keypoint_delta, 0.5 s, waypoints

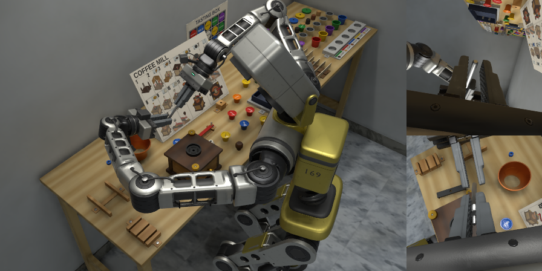R -80 861 1036, -58 71 -41, -58 0 81, 7. L -125 906 1003, 77 31 55, -58 0 81, 17. Base. Camera 1140, 0 70 71, 100 0 0

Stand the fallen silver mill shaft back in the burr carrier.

R500500500496499505504499494 L458483469500499501500499501 B500500500
